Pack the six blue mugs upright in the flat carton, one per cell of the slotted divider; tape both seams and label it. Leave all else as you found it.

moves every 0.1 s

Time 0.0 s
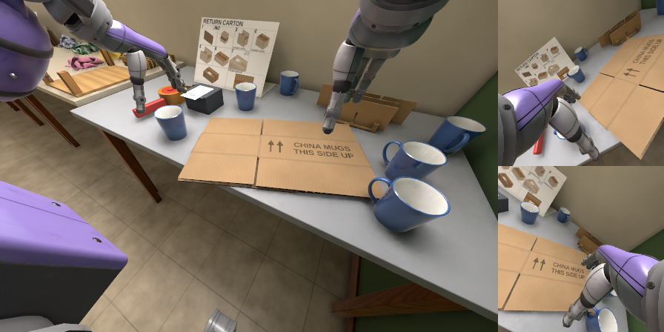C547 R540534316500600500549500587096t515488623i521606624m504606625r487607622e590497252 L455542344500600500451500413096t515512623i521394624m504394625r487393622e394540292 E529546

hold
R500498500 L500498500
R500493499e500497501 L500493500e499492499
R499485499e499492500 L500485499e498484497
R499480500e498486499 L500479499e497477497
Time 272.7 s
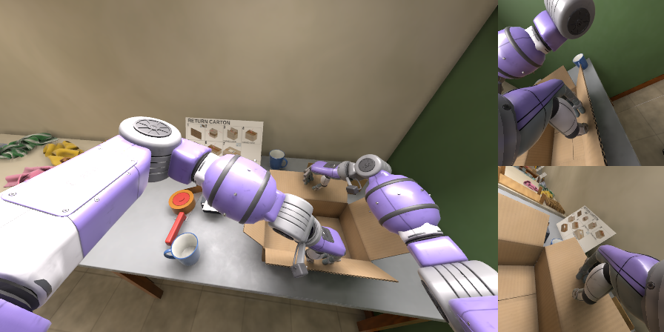C541 R565624364486598515434479572020t515529624i521564626m504564625r488559619e591584268 L549621290500600501400500495020t513471624i520436625m504436625r487435622e458547313 E507541

R506521535r498509503 L498526480t503500500i502500500e502526495
R505512534m500502501r499508503 L498519489e501517496
R503497525 L498503495t504500501e500503499
R502479516r500499500 L499485499e499488503
R502462505t497501500r500497499 L500465502t503501501e498472506
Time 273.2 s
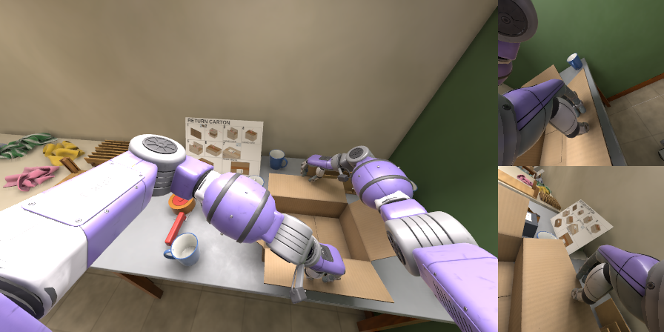C541 R567626377486598515434479572020t517529624i521564626m504564625r487569623e581573283 L549626285500600500400500496019t514470624i522436625m504436625r487435622e459552312 E507541

R501451497r500497499 L500452505e497462507
R500444494 L501445507t503501500i499500500e497455506
R499449493 L501449506e497458503
R499466496t501500500 L500466504t499500500e498472501
L500489501t498500500e499490500
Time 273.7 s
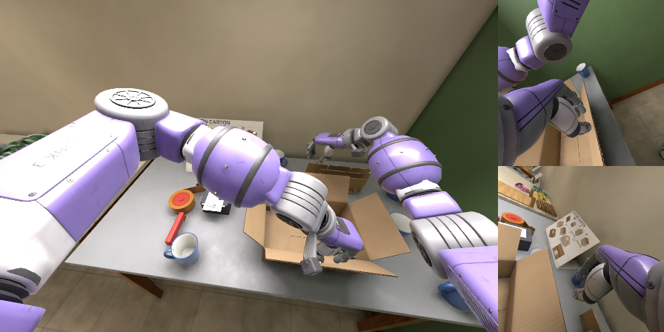C541 R567600376487598516434479572020t514530624i521564626m504565625r487566622e589570281 L549601288500600500400500496020t517471625i521436625m504436625r487435622e457533315 E507541

Le500499501
R500499500
hold
hold
R500499500 L500500500
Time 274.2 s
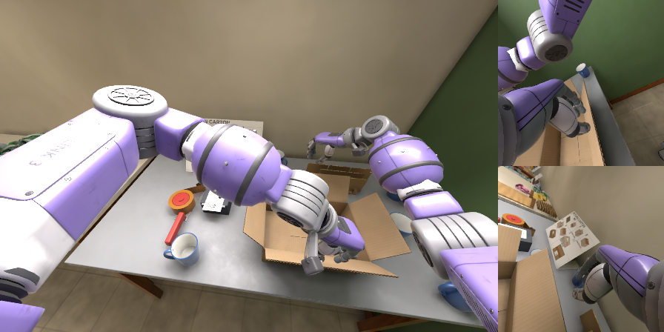C541 R567600376486598516434479572020t515530624i521564626m504565625r487566622e589570280 L549600287500600500400500496020t516471625i521436625m504436625r487435622e457532314 E507541

R500498501 L500499501
Re504506502 Le500504505
R500499500e507513502 L500499500e500508509
R500501499e510519503 L500500500500500500500e501512512
Re511517505 Le502509512
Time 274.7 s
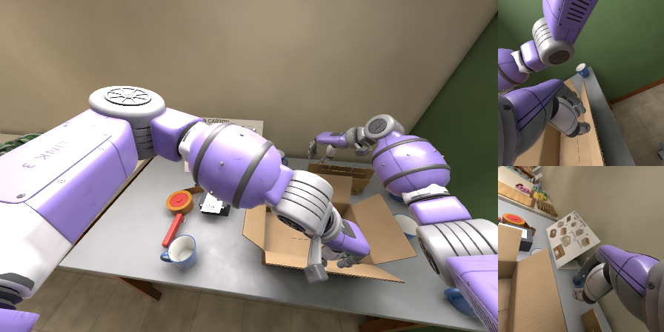C541 R566596371486598516434479573020t515530624i521564626m504565625r487566622e591571277 L548597283500600500400500496020t516471625i521436625m504436625r487435622e457532313 E507541

Re510520506 L500499500e503512513
Re510521507 Le503513512
R500498500e509520508 L500499500e503513511
Re508519508 Le503512510
R500499500e506517508 Le503511508
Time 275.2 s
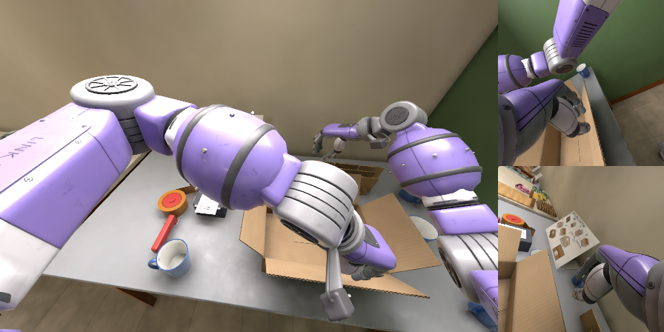C541 R565584363486598516434479573020t515530624i521564626m504565625r487566622e595570272 L547585275500600500400500496020t516471625i521436625m504436625r487435622e457527311 E507541

R500500500e505515508 L500500500e503511506
R500500501e504512507 Le502509505
R500502500e503511505 L500501499e502508504
R500501500e502507504 L500501500e501505502
Re501504502 Le501504501
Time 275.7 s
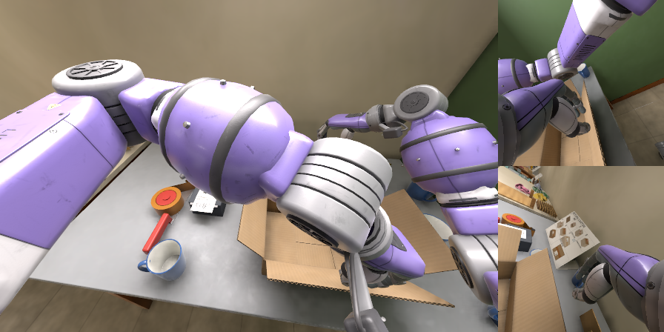C541 R564575358486598516434479572020t515530624i521564626m504565625r487566622e596568271 L546576270500600500400500496020t516471625i521436625m504436625r487435622e457523309 E507541

hold
hold
hold
hold
B501498498
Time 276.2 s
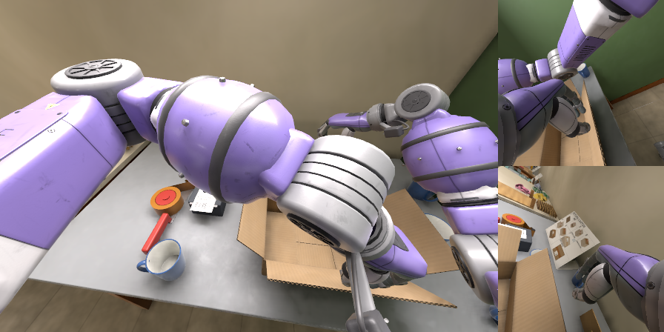C541 R564575358486598516434479572020t515530624i521564626m504565625r487566622e597567271 L546576270500600500400500496020t516471625i521436625m504436625r487435622e457523309 E507541

B504494495
B507487491
B511481487
B514476482
B515473479
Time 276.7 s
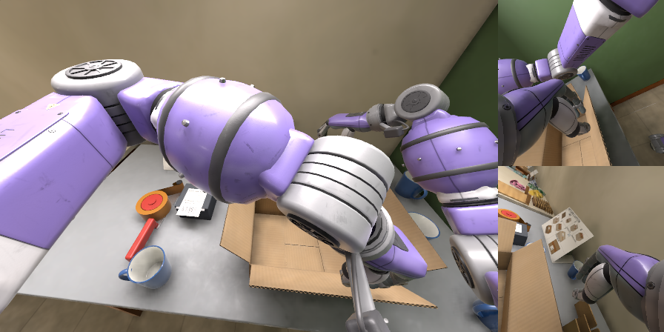C541 R564575358486598516434479572020t515530624i521564626m504565625r487566622e597567271 L546576270500600500400500496020t516471625i521436625m504436625r487435622e458523309 E508541

B517469477
B519466475
B520464473
B520463473
B520463473
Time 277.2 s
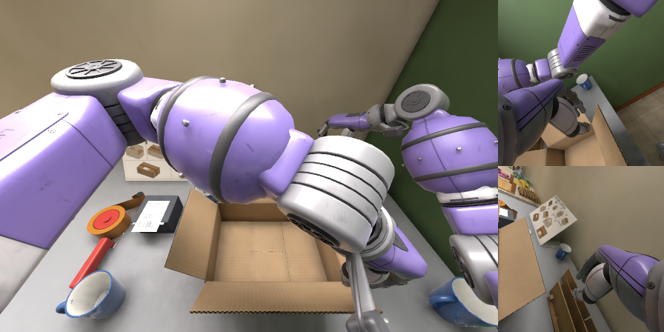C541 R564575358486598516434479572020t515530624i521564626m504565625r487566622e599567271 L546576270500600500400500496020t516471625i521436625m504436625r487435622e461523310 E507541

B519465474
B518467475
L500500500 B517470477
B515473480
B512477484
